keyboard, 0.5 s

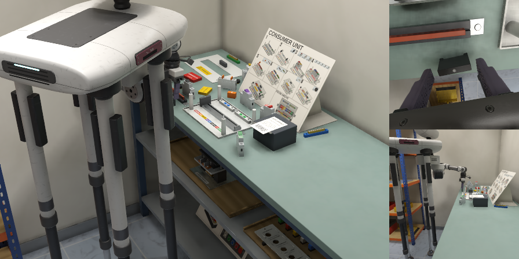R -126 1028 2096, -7 100 -6, 61 0 -79, 65. Base. Camera 1077, -1 50 87, 100 3 0

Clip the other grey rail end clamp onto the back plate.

> f13 x22
